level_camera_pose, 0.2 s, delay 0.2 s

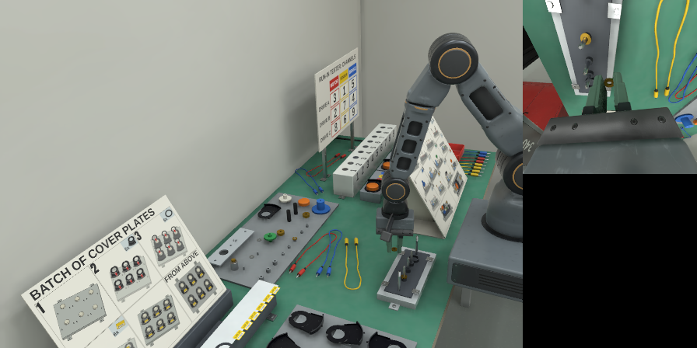R 283 781 1076, 0 100 0, -96 0 27, 14. Base. Camera 878, -5 44 90, 99 11 0
R571695519500600500404500527014 B500500500

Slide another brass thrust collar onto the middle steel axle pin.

R571696519501600500404501527007
